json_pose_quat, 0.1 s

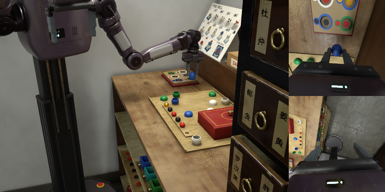R 522 -125 1342, 0 0 -100, 0 -100 0, 110. L 193 699 954, 0 -1 -100, 39 92 0, 37. Base. Camera 1365 -494 1521, -74 54 -39, 60 80 -4
{"right": {"position": [0.522, -0.125, 1.342], "rotation": [0.001, 1.000, 0.000, -0.001], "gripper": 0.110}, "left": {"position": [0.193, 0.699, 0.954], "rotation": [0.003, 0.197, 0.980, -0.002], "gripper": 0.037}, "base": [0.000, 0.000, 0.000]}

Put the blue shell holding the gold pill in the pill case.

{"left": {"position": [0.147, 0.729, 0.955], "rotation": [-0.001, 0.197, 0.980, -0.001], "gripper": 0.035}}
